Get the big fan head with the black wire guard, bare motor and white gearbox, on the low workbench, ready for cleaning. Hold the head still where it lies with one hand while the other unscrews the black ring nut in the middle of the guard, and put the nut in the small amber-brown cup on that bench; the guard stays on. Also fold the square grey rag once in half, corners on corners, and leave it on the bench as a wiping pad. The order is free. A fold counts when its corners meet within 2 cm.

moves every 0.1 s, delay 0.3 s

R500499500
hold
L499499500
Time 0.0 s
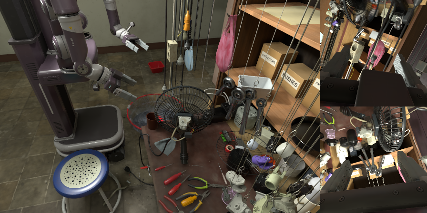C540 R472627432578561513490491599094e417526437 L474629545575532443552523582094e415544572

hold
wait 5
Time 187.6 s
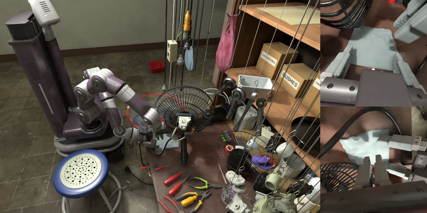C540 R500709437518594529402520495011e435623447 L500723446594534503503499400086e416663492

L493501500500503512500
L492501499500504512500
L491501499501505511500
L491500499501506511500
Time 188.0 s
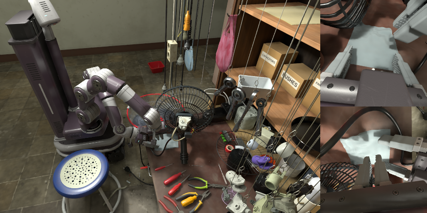C540 R500709437518594529402520495011e435623447 L499723446591542500501500400086e416658494

L491500499501506511500
L490499500501506510500
L491494500501505506500
L492489501500504502492
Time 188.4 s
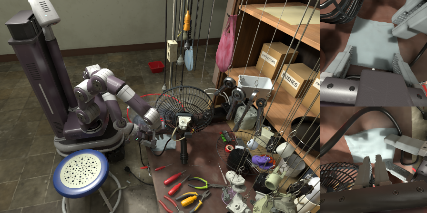C540 R500709437518594529402520495011e435623447 L496723446583555494493500400086e416652497

L489485503499507499494
L485485506499511497494
L483485508499514495500
L482486508498515495484
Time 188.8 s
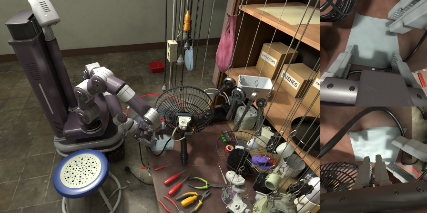C540 R500709437518594529402520495011e435623447 L492721446578561488486500401078e414645501

L482488509498516495500
L483491511498516496476
L485493512498516496500
L486493512498516496492
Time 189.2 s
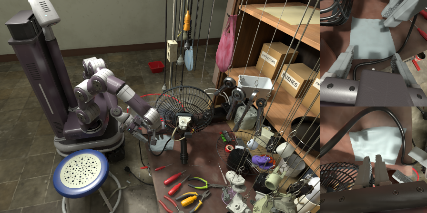C540 R500709437518594529402520495011e436623447 L484715449578555470465499406079e410636510

L486494512497517496500
L486494512497517497492e497495524
L485494512497517497500e499495522
L486495511498515497500e500495518
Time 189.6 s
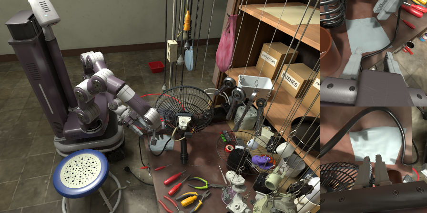C540 R500709437518594529402520495011e436623447 L478712453572549451444499417048e407633521

Re500496500 L491496507498510498500
L497497502499504499500
L499499500
hold
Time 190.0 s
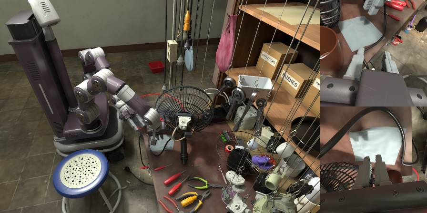C540 R500709437518594529402520495011e435623447 L472710458561545434427500432040e406631528

hold
hold
L500498500
Re502495499 L500495500e501496499
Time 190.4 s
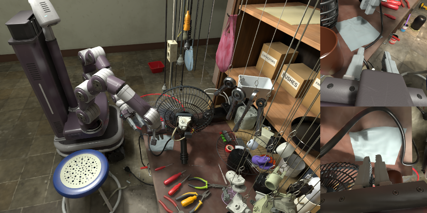C540 R500709437518594529402520495011e436622447 L471710458560544433425499433040e406631528

L500491500e501492500
R500500500e505491498 L500487501e501488499
Re506490497 L499485501e500485500
Re506488497 L499481500e500482500
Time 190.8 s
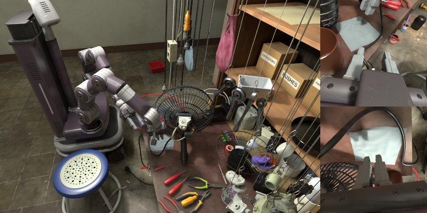C540 R500709437518594529402520495011e436621446 L471709458560544433425499433040e406629528

Re506488497 L499481500e500481499
Re507487497 L500480500e501480499
Re507487497 L500479500e501480500
R499499500e507488497 L500479501e500480500
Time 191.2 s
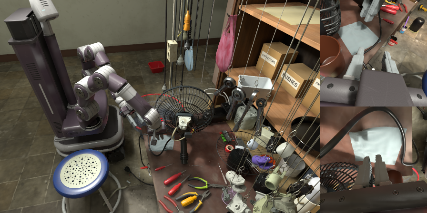C540 R500709437518594529402520495011e439616445 L471702458560544433425499433040e406622528

Re507488497 L499480501e500481500
Re506489497 L499481500e500482500
Re506491498 L500484500e500485499
Re504493498 L500487500e500488500
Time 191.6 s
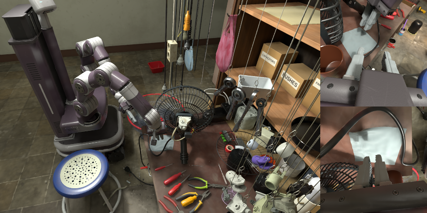C540 R500709437518594529402520495011e442611443 L471693458560544433425499433040e406613528

R500498500e503495499 L499490501e500491500
Re501497500 L499493501e500494500
hold
R499498501
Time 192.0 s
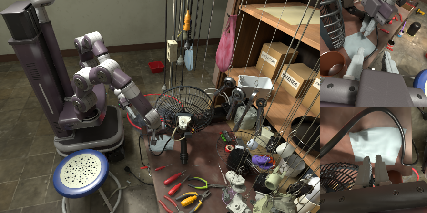C540 R500709437518594529402520495011e445609442 L471687458560544433425499433040e406608528

hold
hold
hold
R501507508502505504529
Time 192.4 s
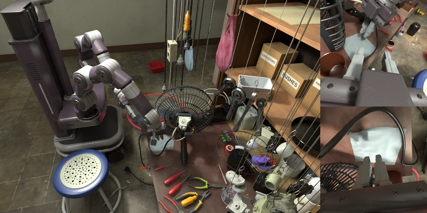C540 R500709437518594529402520495011e444608442 L471686458560544433425499433040e407607528

R502515516505510508540
R503519520506512510540
R503519519506511509530
R504519513505507508500
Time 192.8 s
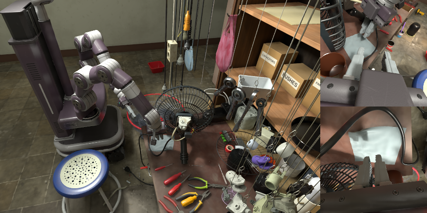C540 R501711439516594530401517500029e447611443 L471686458560544433426499433040e406607528

R504518508503503506500
R503515504501501504500
R502511501
R501508500
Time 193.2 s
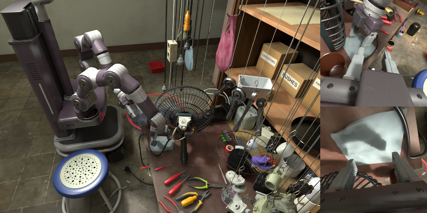C540 R502720446508593536401503514074e455618443 L471686458560544433426499433040e406607528

R501507500
hold
hold
hold
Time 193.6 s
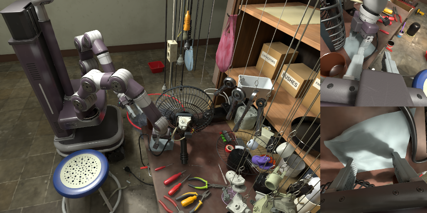C540 R503725446505593537401500514074e457621442 L471686458560544433425499433040e406607528

hold
hold
hold
hold
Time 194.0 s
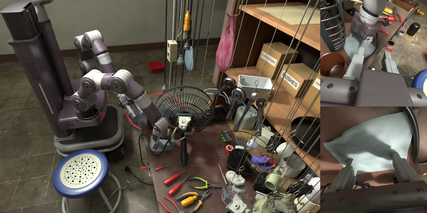C540 R504726446506593536401500514074e457621442 L471686458560544433425499433040e407607528

hold
hold
R499501501500500500490
R499501501500500500490
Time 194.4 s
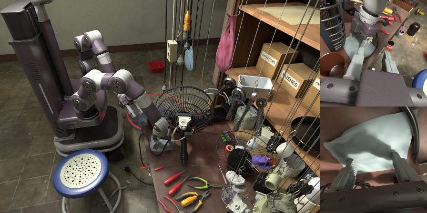C540 R504726446506593536401500514074e457621442 L471686458560544433425499433040e407607528

R499501500500500500497
hold
R499501501500500500492
hold
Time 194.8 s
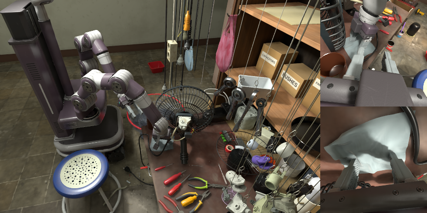C540 R504726446506593536401501514064e457621442 L471686458560544433425499433040e407607528

hold
hold
R499501501500500500493
hold
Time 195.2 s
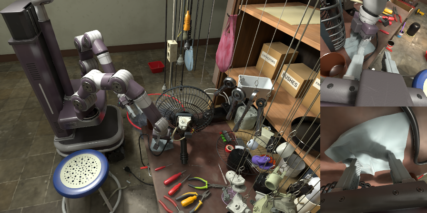C540 R504726446506593536401501514058e457621442 L471686458560544433425499433040e407607528

hold
hold
R499501501500500500493
hold
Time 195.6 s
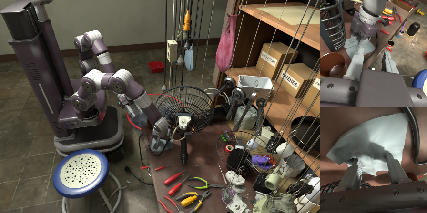C540 R504726446506593536401501514052e457621442 L471686458560544433425499433040e407607528

hold
hold
R499501501500500500492
hold
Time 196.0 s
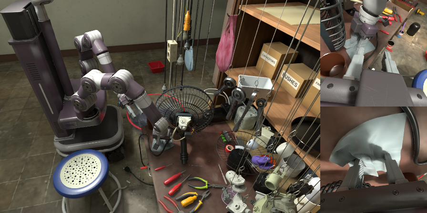C540 R504726446506593536401501515045e457621442 L471686458560544433425499433040e407607528

hold
hold
R499501501500500500493
hold
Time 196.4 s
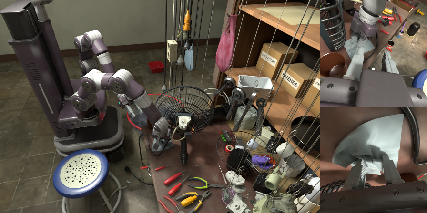C540 R504726446506593536401501515037e457621442 L471686458560544433425499433040e407607528

hold
hold
hold
hold
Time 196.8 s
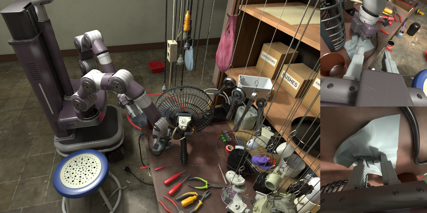C540 R504726446506593536401501515030e457621442 L471686458560544433425499433040e407607528

R499501500501500500513
hold
R499501501500500500500
hold
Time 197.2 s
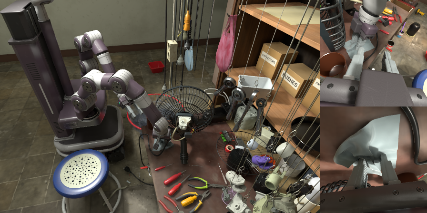C540 R504726446506593536401501515030e457621442 L471686458560544433425499433040e407607528

hold
hold
R498501501500500500512
hold
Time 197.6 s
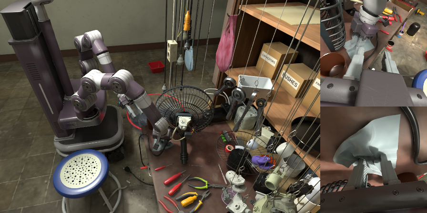C540 R504726446506593537401501515042e457621442 L471686458560544433425499433040e407607528

R499501501500500500512
hold
R499501500500500500510
hold
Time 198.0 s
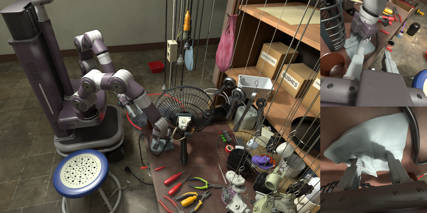C540 R504726446506593537401501515066e457621442 L471686458560544433425499433040e407607528

hold
R498501501
hold
hold
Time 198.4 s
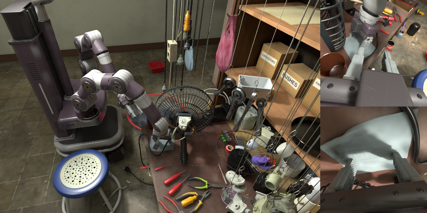C540 R504726446506593537401501515077e457621442 L471686458560544433425499433040e406607528

R498495497497499501500
R498489492494499501495
R498488485491500501496
R497492480488500501500
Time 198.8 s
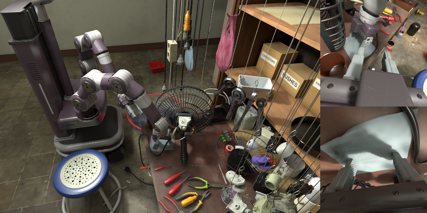C540 R504725446506593536401500515077e457621442 L471686458560544433425499433040e407607528

R497499480487500502497
R498503483489500502494
R498506488492500501500
R498507493496500500497
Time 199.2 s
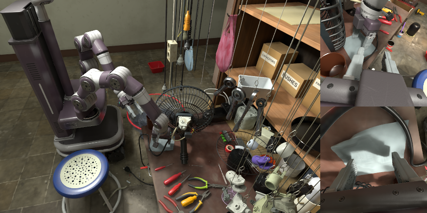C540 R503722439504597523401501514073e455617444 L471686458560544433425499433040e406607528

R499508498498500500500
R500507500
hold
R499501500
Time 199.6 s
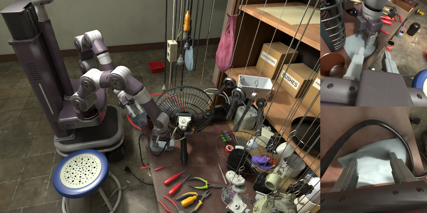C540 R502725435503599514401501514064e456619444 L471686458560544433425499433040e406607528

R499501500500500500490
R499501500500500500490
R499501501500500500495
hold
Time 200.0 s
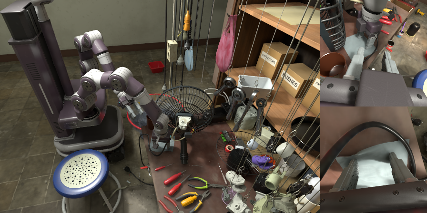C540 R502726435502599513401500515054e456619444 L471686458560544433425499433040e407607528

hold
hold
R499501500500500500492
hold
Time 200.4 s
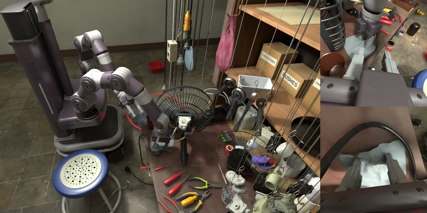C540 R502726435502599513401500515049e456619444 L471686458560544433425499433040e407607528

R499501500501500500493
hold
hold
hold
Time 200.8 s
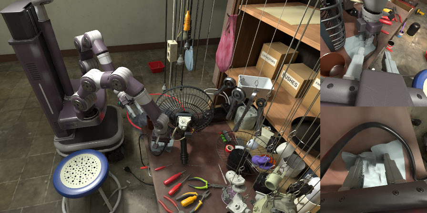C540 R502726435502599513401500515035e456619444 L471686458560544433425499433040e407607528

R499501501500500500493
hold
hold
hold
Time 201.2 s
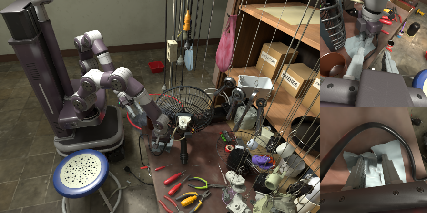C540 R502726434502599513401500515028e456619444 L471686458560544433425499433040e407607528

hold
hold
R499501501500500500512
hold
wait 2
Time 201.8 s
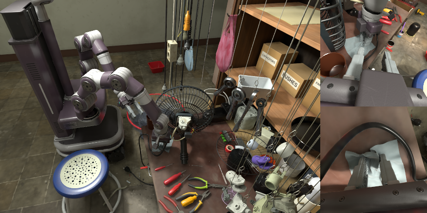C540 R502726435502599513401500515039e456619444 L471686458560544433425499433040e407607528

R499501501500500500512
hold
hold
hold
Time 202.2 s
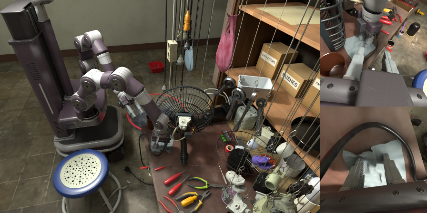C540 R502726435502599513401501515051e456619444 L471686458560544433425499433040e407607528

R499501500501500500511
hold
hold
hold
hold
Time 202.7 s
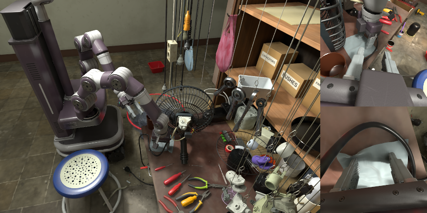C540 R502726435502599513401500515062e456619444 L471686458560544433425499433040e407607528

R500501501
hold
hold
R499501500500500500508
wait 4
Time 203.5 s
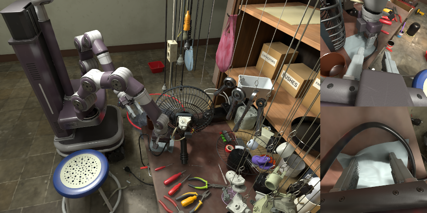C540 R502726434502599513401500515070e456619444 L471686458560544433425499433040e407607528

hold
R498494506503500500497
R497489511505500499500
R495488516507500499500
R494493519509500499500
R494499518509500499500
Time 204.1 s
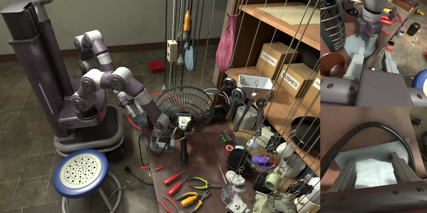C540 R502725436502599516401500515067e455618444 L471686458560544433425499433040e407607528

R494503514506500499500
R496506509503500499500
R498507505
R502505501
